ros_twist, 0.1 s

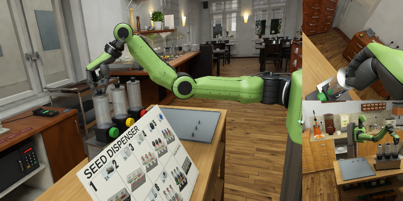R 613 -517 331, 7 5 -100, 78 -62 3, 9, tips 17 31 124, 26 57 126, 6 53 124, -10 43 56. Base. Camera 903 211 519, -55 -78 -30, -80 60 -8

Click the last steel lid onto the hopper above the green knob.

twist: {linear: {x: -0.055, y: 0.029, z: 0.076}, angular: {x: -0.02, y: -0.08, z: -0.04}}
gripper: {position: 0.000}
thumb: {thumb_x: 0.000, thumb_y: 0.000, thumb_z: 0.000}
index: {index_x: 0.000, index_y: 0.000, index_z: 0.000}
middle: {middle_x: 0.000, middle_y: 0.000, middle_z: 0.000}
ring: {ring_x: 0.000, ring_y: 0.000, ring_z: 0.000}
cmd_vel: {linear: {x: 0.000, y: 0.000}, angular: {z: 0.00}}
